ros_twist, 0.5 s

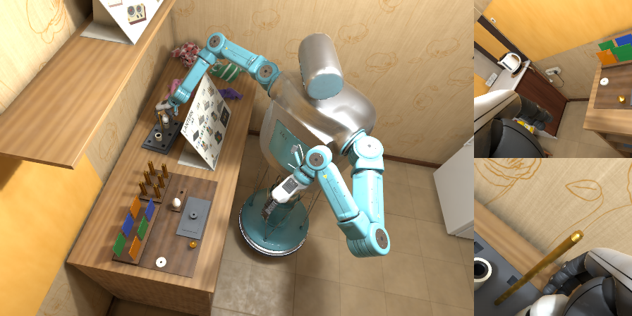R 358 -624 89, -1 0 -100, 54 -84 0, 39, tips 15 19 125, 24 74 125, 7 74 125. L 376 171 387, 0 0 -100, -100 0 0, 96, tips 15 12 123, 21 -106 124, 4 -106 125. Base. Camera 807 391 1271, -41 -41 -82, -77 63 7

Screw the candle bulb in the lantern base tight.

right_twist: {linear: {x: 0.000, y: 0.002, z: 0.002}, angular: {x: -0.01, y: -0.01, z: 0.99}}
right_gripper: {position: 0.040}
right_thumb: {thumb_x: 0.000, thumb_y: 0.000, thumb_z: 0.000}
right_index: {index_x: 0.000, index_y: 0.000, index_z: 0.000}
right_middle: {middle_x: 0.000, middle_y: 0.000, middle_z: 0.000}
left_twist: {linear: {x: 0.000, y: 0.000, z: 0.000}, angular: {x: 0.00, y: 0.00, z: 0.00}}
left_gripper: {position: 0.096}
left_thumb: {thumb_x: 0.000, thumb_y: 0.000, thumb_z: 0.000}
left_index: {index_x: 0.000, index_y: 0.000, index_z: 0.000}
left_middle: {middle_x: 0.000, middle_y: 0.000, middle_z: 0.000}
cmd_vel: {linear: {x: 0.000, y: 0.000}, angular: {z: 0.000}}
